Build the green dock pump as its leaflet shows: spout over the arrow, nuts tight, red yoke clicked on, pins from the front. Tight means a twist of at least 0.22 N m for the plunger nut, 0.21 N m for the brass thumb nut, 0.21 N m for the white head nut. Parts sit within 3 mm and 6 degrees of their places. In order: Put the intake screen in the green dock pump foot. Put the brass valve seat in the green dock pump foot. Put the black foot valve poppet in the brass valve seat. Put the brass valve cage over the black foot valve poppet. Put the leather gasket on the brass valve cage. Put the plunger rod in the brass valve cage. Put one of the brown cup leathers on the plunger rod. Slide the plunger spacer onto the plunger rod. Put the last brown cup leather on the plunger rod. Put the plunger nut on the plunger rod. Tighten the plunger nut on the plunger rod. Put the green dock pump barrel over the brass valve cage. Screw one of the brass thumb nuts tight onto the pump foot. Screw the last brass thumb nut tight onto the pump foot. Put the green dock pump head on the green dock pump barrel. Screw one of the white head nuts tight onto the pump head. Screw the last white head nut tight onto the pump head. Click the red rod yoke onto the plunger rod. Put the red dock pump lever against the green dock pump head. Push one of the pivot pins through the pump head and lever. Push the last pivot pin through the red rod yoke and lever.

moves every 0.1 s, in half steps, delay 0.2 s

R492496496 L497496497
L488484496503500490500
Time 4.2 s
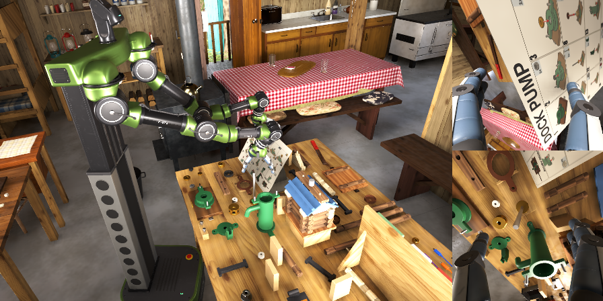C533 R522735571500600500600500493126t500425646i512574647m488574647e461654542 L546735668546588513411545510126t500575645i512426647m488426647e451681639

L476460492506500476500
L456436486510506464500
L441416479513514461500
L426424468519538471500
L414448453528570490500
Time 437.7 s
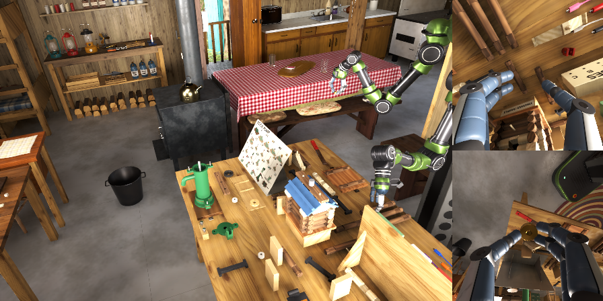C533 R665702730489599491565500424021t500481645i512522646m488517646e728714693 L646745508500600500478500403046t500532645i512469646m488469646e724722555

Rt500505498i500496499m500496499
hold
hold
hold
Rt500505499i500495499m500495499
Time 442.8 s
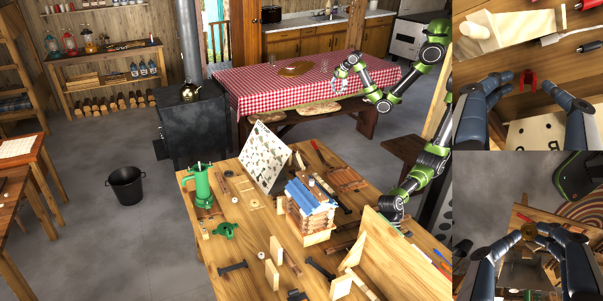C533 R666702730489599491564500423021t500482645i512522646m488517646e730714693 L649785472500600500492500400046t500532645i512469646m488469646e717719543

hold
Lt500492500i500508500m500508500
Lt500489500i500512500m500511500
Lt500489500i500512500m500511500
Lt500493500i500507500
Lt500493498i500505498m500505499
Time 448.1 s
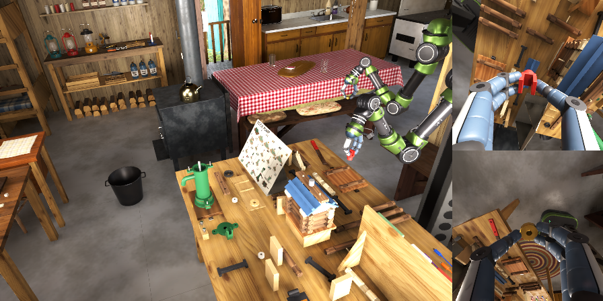C533 R693721748492599492600508500021t500482645i512522646m488517646e751720695 L627702550499600499419499442019t500517643i512482646m488481645e697713562

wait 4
L503500497
hold
Ri500498500
hold
hold
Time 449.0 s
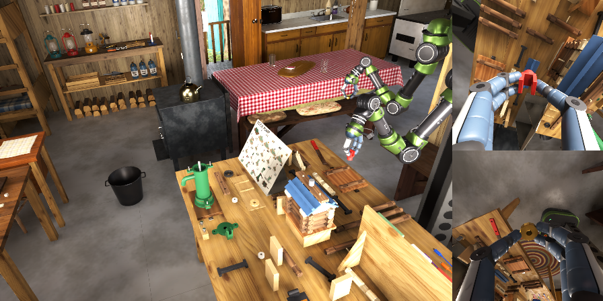C533 R693721748492599491600508500021t500482645i512522646m488517646e751720695 L627703550499600499419499442019t500517643i512482646m488481645e697713562

B500498501
B502494503
Rt500503499 Lt500478491m500523490 B504487506
R503500503 B506480510
Rm500498500 B508473514
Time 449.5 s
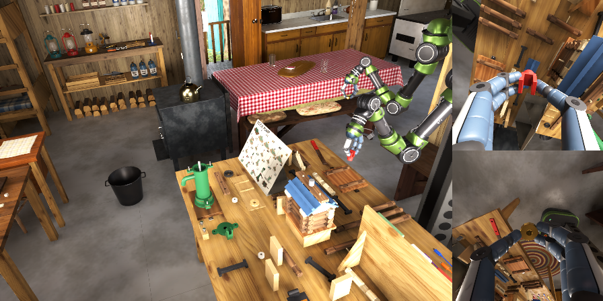C533 R692721748492599492600508500021t500482645i512523647m488517646e751720696 L627703550499600499419499442019t500517643i512482646m488481645e698713563

Ri500498500 B511467517
B513460520
Rm500497499 B515454523
Rt500502499m500498499 B516449526
Rt500501499i500499499 B518445529
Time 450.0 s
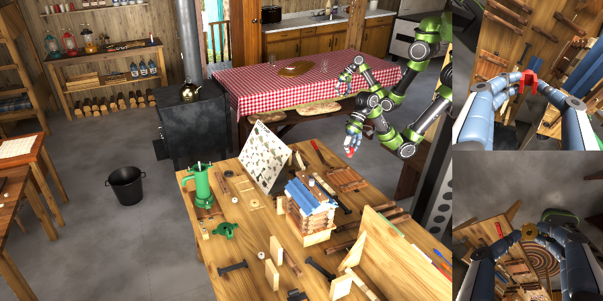C533 R684721759492599491600508505022t500482645i512523647m488518647e745720710 L629703558500600499422499437019t500518644i512483645m488482645e699713574

Rt500501500 B519441531
Ri500498499 B521437533
R501500502t500505499i500496499m500496499 B522434534
Rt500506498m500495499 B523432535
Rm500496499 B523430536
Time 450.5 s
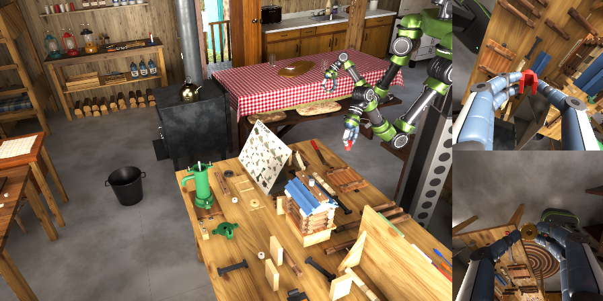C533 R665721780493599490598508516022t500481645i512523646m488518647e731720737 L632703573500600499429499430019t500518644i512483645m488482645e699713597

Rt500504499 B524429537
Rt500503499i500497500m500497499 B524428537
Ri500498500 B524429537
Rt500502499m500498499 L502498499 B523430536
B522432535
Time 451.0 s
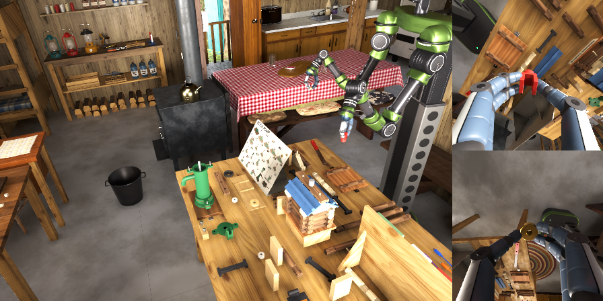C533 R638721802495599489596508528021t500482645i512523646m488517647e710720768 L633703593500600499439499421019t500518644i512483645m488482645e697713625

Rt500501500i500499500 B521434534
Rt500502499i500498499 B521438532
Rt500503499i500497499m500497499 B520441530
B518446528
Rt500504499 B516450526
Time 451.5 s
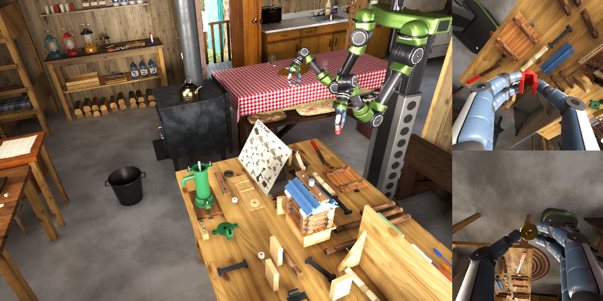C533 R611721821496599489591508540022t500481645i512523647m488518647e686720795 L631702613500600498449499414019t500518644i512483645m488482645e691713652

Rt500505498i500497499m500496499 B514456523
B512461520
Rt500505499 B510468516
Ri500496499 B508474513
Rt500505499i500495499m500495499 B505481510
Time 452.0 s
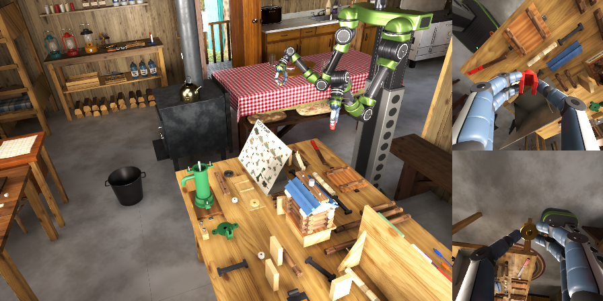C533 R589721831497599488587508548021t500482645i512523647m488517646e667720813 L628702626500600498457499410019t500518644i512483645m488482645e684713670

B503488506
Rt500504499i500496499m500496499 B502495503
Rt500503499i500498499m500497499 B501496505
Rt500502499m500498499 B501491512
Ri500499500 B502483521
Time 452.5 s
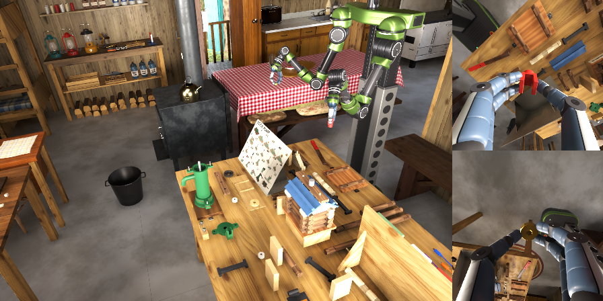C533 R582721835497599488586508551021t500482645i512522647m488517647e660720818 L627702631500600498460499408019t500518644i512483645m488482645e682713677

Rt500501500m500499500 B503476530
Rt500503499i500497499m500497499 B504469539
Rt500504499i500496499 B505462547
Ri500497499 B507456554
B508451561
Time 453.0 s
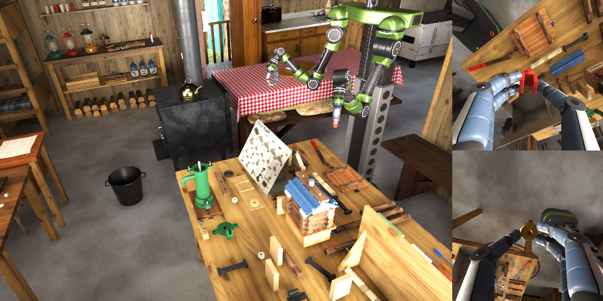C533 R572721830498599488581508558022t500481645i512523647m488518647e650720821 L635703631500600499468499405019t500518644i512483645m488482645e685713682

Rt500503499 B509446568
B509442573
B510438577
B511436581
B512433584
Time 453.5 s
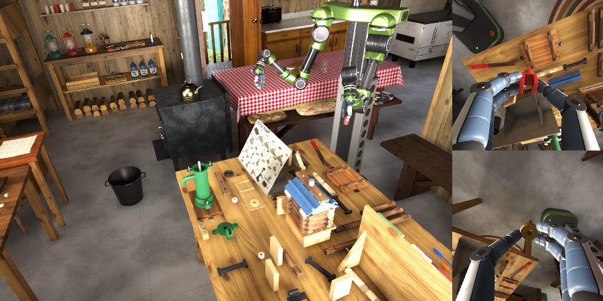C533 R546721817501599488566508575021t500482645i512522646m488517647e625720827 L652703637501600499490499400019t500518644i512483645m488482645e689713698

B513432585
B513431586
B513432586
B512433585
B511435582
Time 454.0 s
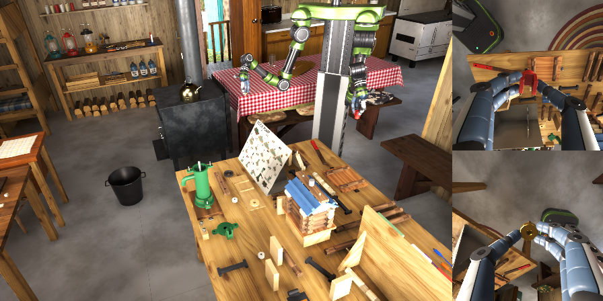C533 R518721792505599489541508591021t500482645i512522646m488517647e590720824 L672702652501600499520499402019t500518644i512483645m488482645e690713721

B511437579
B510440575
B509444570
B508449564
B508454558
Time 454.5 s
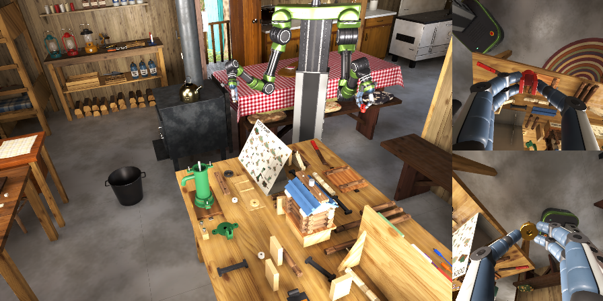C533 R498721760508599491512508599021t500482645i512522646m488517647e558720811 L687702671501600499548499412019t500518644i512483645m488482645e684713742

B506460550
B505467542
B504473534
B503480526
B501487516
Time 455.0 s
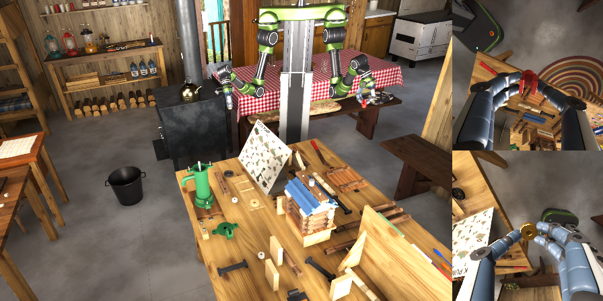C533 R491721736509599493493508599021t500482645i512522646m488517647e540720798 L693703685502600500564499423019t500518644i512483645m488482645e677713755

B500494507
hold
hold
hold
hold
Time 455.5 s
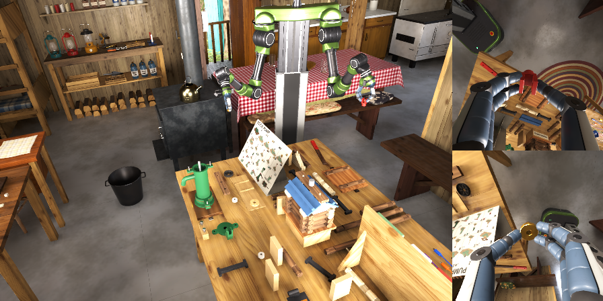C533 R490721729510599493487508599021t500482645i512522646m488517647e535720794 L695702690502600500568499427019t500518644i512483645m488482645e674713758

hold
hold
hold
hold
hold
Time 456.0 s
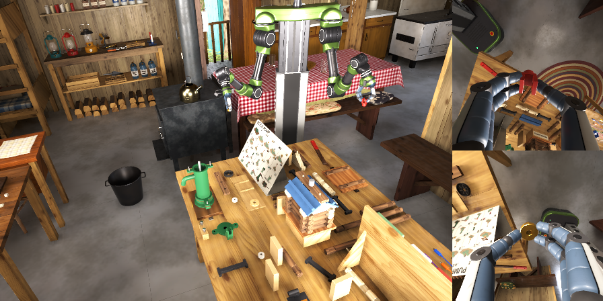C533 R490721729510599493487508599021t500482645i512522646m488517647e535720794 L695703690501600500568499427019t500518644i512483645m488482645e674713758

B500498501
B500495502
B500490504
B500486506
B500481508
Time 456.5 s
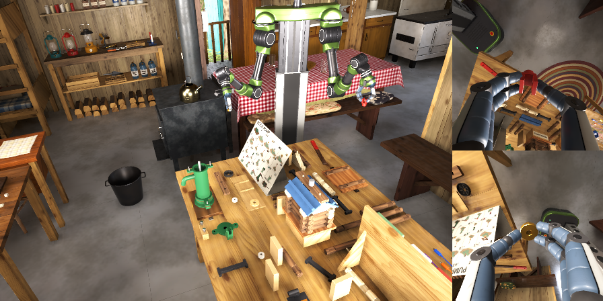C533 R490721729509599493487508599021t500482645i512522646m488517647e534720794 L695703690501600500569499427019t500518644i512483645m488482645e674713758

B501477509
B501473511
B501469513
B501465515
B501461516
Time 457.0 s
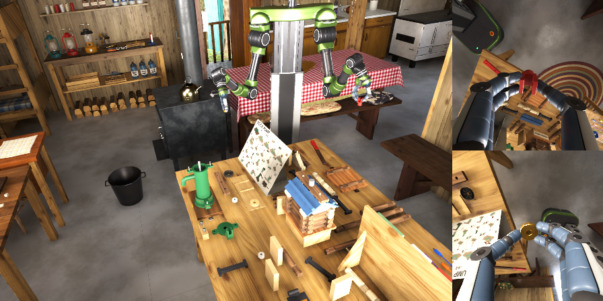C533 R482721726510599493484508598021t500482645i512522646m488517647e525720792 L689703693501600500571499429019t500518644i512483645m488482645e665713761

B501457517
B501454519
Li500519492m500522489 B501450521
B501447522
B502444523
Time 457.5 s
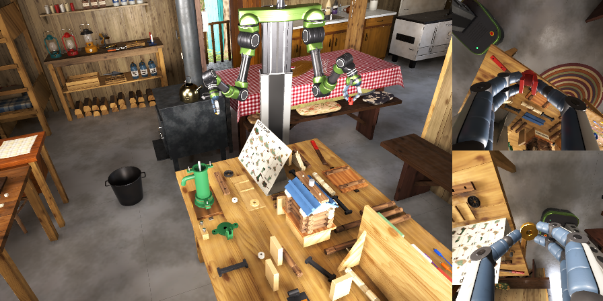C533 R468721719510599494478508597021t500482645i512522646m488517647e507720788 L676703699501600500575499434019t500518644i512483645m488482645e648713765

B502442524
B502439525
B502436526
B503433527
B503432528
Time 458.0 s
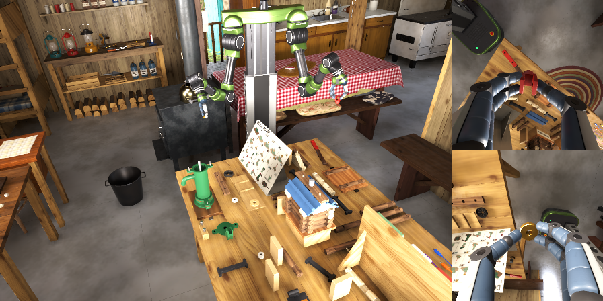C533 R448721708510599495470508595021t500482645i512522646m488517647e481720780 L657703705501600500580499440019t500518644i512483645m488483645e624713769

B503430529
B503429530
B503427530
B502427530
B502426531
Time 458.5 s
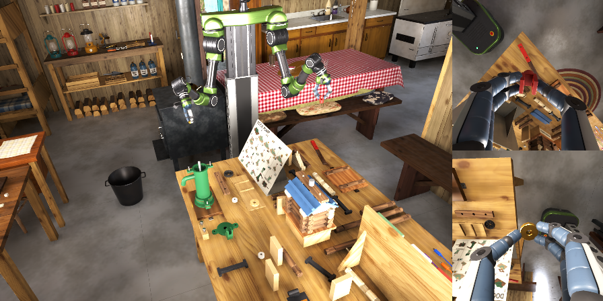C533 R426721692511599496461508592021t500482645i512522646m488517647e451720767 L634703711501600500586499449019t500518644i512483645m488483645e594713771

B503425531
B503424531
B503425531
B503426531
B503426530
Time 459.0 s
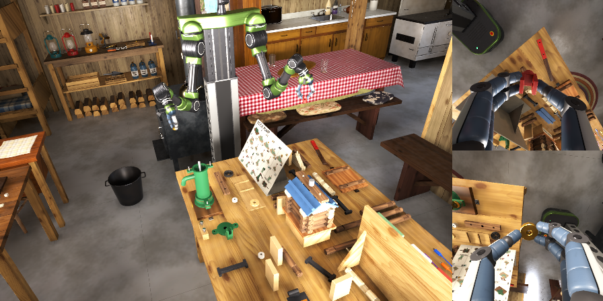C533 R403721673511599497451508587021t500482645i512522646m488517647e420720750 L608703715501600500591499459019t500518644i512483645m488483645e562713770

B503426530
B503427530
B503429530
B502431529
B502433528
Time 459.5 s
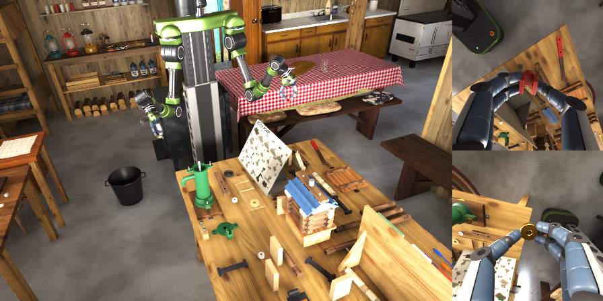C533 R383721651512599498441508581021t500482645i512522646m488517647e391720729 L582703715501600500595499469019t500518644i512483645m488483645e530713765

B502434527
B503436526
B502439525
B502442524
B502445523
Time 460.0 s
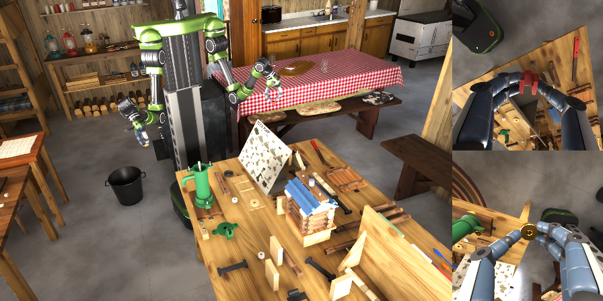C533 R367721630512599500434508574021t500482645i512522646m488517647e367720708 L558702713501600500598499479019t500518644i512483645m488483645e502713758

B502448521
B501451520
B501454519
B501458518
B501462516
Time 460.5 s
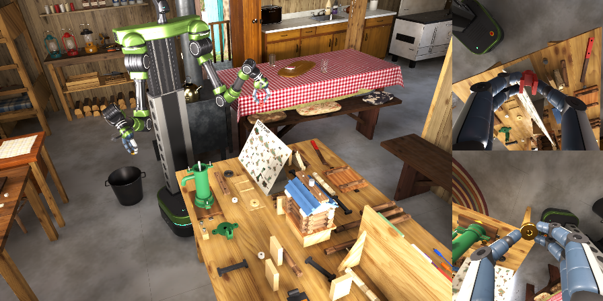C533 R355721611512599501428508569021t500482645i512522646m488517647e349720690 L539703710501600501599499487019t500518644i512483645m488483645e480713750

B501466514
B501469512
B501474511
B500478509
B500482507
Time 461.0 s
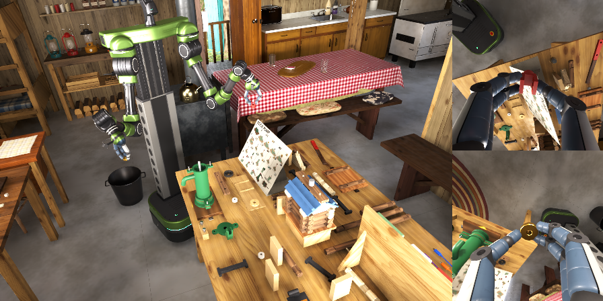C533 R348721597512599501424508565021t500482645i512522646m488517647e338720676 L526702707501600501600499492019t500518644i512483645m488483645e465713743

B500486505
B500491504
hold
B500497503
B499494507
